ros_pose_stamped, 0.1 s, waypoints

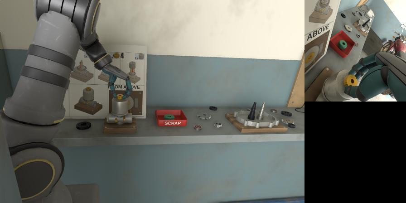R 449 -147 132, 0 0 -100, -11 -99 0, 18, tips 10 24 104, 20 54 104, 5 55 105. Base. Camera -227 -163 376, 92 -14 -36, -13 -99 6
pose: {position: {x: 0.4486, y: -0.1468, z: 0.1325}, orientation: {x: -0.998, y: 0.056, z: 0.001, w: 0.002}}
gripper: {position: 0.0184}
thumb: {thumb_x: 0.0103, thumb_y: 0.0236, thumb_z: 0.1039}
index: {index_x: 0.0198, index_y: 0.0541, index_z: 0.1044}
middle: {middle_x: 0.0048, middle_y: 0.0552, middle_z: 0.1046}
base: {forward: 0.0000, left: 0.0000, turn_left: 0.000}

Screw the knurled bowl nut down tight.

pose: {position: {x: 0.4486, y: -0.1471, z: 0.1322}, orientation: {x: -0.986, y: 0.164, z: 0.000, w: 0.002}}
gripper: {position: 0.0039}
thumb: {thumb_x: 0.0158, thumb_y: 0.0529, thumb_z: 0.0918}
index: {index_x: 0.0177, index_y: 0.0404, index_z: 0.0994}
middle: {middle_x: 0.0045, middle_y: 0.0404, middle_z: 0.0982}
base: {forward: 0.0004, left: -0.0003, turn_left: -0.001}
